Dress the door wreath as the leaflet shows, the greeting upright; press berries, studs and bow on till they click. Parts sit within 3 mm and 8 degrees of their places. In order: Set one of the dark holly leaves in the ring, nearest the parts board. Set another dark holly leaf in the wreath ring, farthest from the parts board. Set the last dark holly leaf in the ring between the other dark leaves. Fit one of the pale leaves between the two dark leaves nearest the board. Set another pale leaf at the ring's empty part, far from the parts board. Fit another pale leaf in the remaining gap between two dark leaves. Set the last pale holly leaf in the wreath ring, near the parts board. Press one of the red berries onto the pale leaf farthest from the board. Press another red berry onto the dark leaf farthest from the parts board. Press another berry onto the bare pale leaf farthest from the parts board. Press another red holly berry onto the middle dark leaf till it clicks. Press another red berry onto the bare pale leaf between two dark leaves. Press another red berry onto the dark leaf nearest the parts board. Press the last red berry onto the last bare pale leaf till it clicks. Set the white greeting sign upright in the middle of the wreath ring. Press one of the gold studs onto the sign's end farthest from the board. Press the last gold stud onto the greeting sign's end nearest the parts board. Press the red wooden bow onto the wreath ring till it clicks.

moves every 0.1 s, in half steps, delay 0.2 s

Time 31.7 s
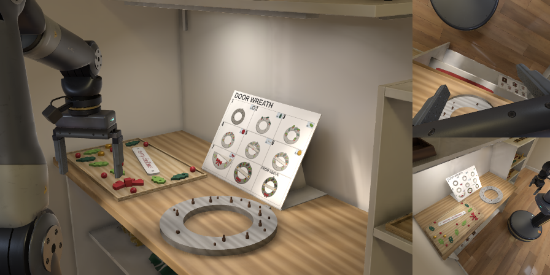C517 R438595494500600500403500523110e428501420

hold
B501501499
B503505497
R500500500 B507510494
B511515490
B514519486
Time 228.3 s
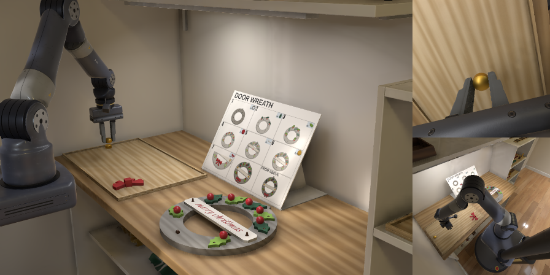C517 R407644699500600501413500451024e389522646

R580498390500516500500
R578500392499516499500
R578500392499516499500
R580500390499518499500
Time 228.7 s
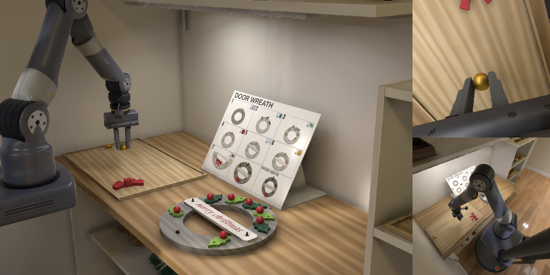C517 R424643676499600501408500462024e398517634

R578498392499518499500
R578498392499518499500
R580500390499520499500
R580500390499520499500
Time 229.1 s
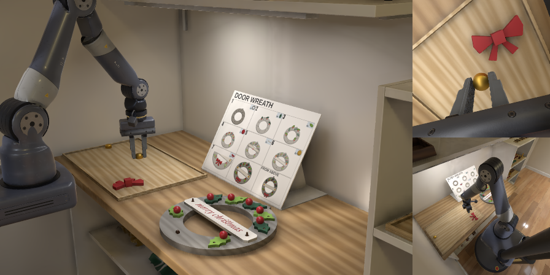C517 R441643652500600500403500474024e407515622

R581500389499518499500
R580500390500518500500
R580500393500518500500
R581500392499518499500
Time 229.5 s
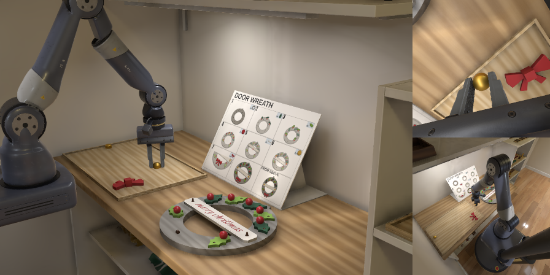C517 R460643626500600501400500490024e418516607

R580502390499518499500
R580502390497518500500
R580500390497518500500
R580500393499516499500
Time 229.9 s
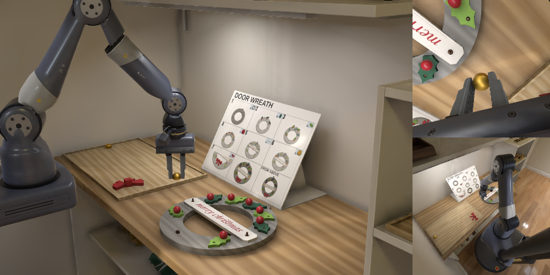C517 R475643605500600501400500502024e424519598

R580500393499516499500
R578502392499514499500
R578502392499514499500
R577502393500512500500
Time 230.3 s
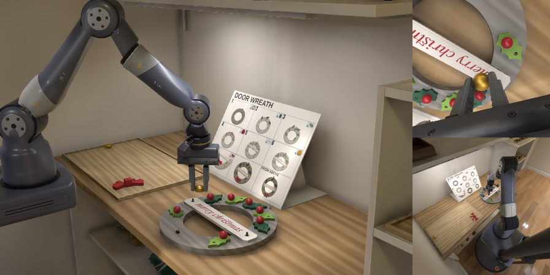C517 R492643582500600500401500515024e433526586

R570502403500510500500
R561506414499508499500
R551508427499508499500
R544512439499506499490
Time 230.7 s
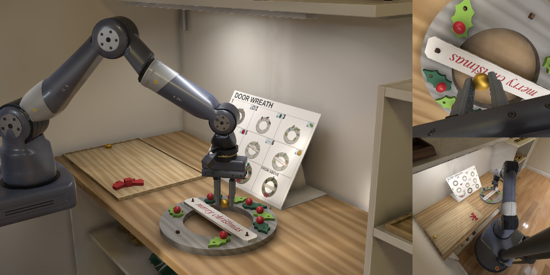C517 R510644556499600501403499525024e444541571

R531514455
R521516470
R511516483
R506516492
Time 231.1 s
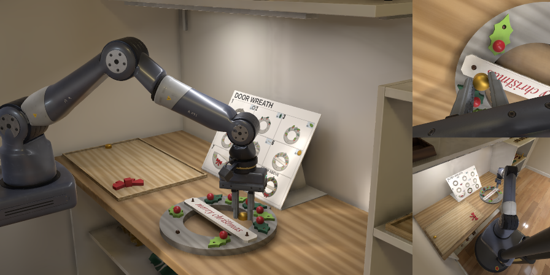C517 R519647544500600500404500528024e448551566

R500510497
R497506500
hold
hold
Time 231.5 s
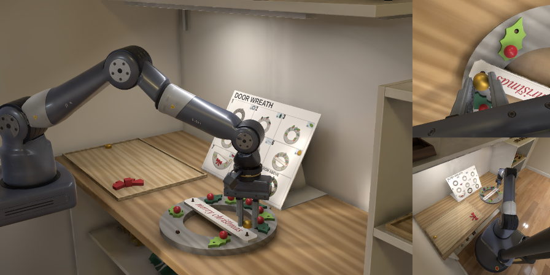C517 R520650542500600500404500528024e449553565

hold
hold
R499498501
R497498503
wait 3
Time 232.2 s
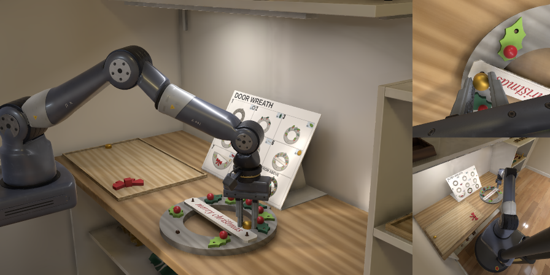C517 R520650543500600500404500528024e449553565

R499502501
R497506503
R496508501
R497508500
R499508499
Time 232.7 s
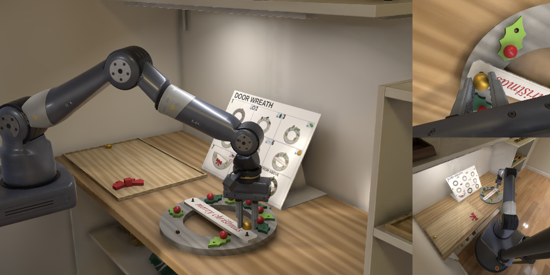C517 R520651543500600500404500528024e449553565

R499508501
R499508501
R499508501
R497506500
